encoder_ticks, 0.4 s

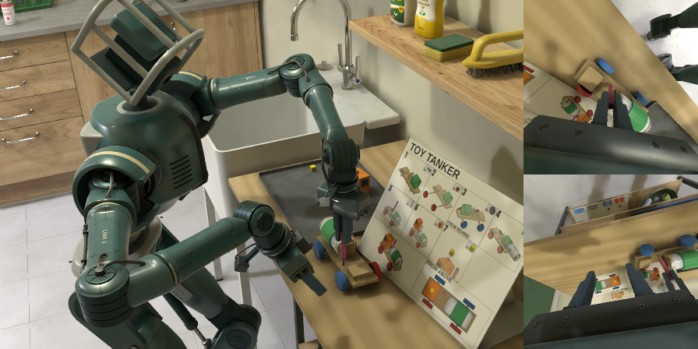R joints 87 73 -85 127 -103 62 -154, 446 -229 144, 45 28 -85, -52 85 1, 54. L joints 106 4 -112 77 -69 74 -52, 481 -29 114, 0 -1 -100, -87 49 0, 10. Torso joints 320. Base. Camera 652 -1309 1005, -23 84 -49, 97 22 -7
3034,2877,1079,3493,878,2757,295,54,3256,2097,779,2927,1264,2893,1453,10,320,0,0,2048

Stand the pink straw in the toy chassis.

3034,2877,1079,3493,878,2757,295,54,3245,2095,773,2929,1255,2882,1457,9,320,0,0,2048
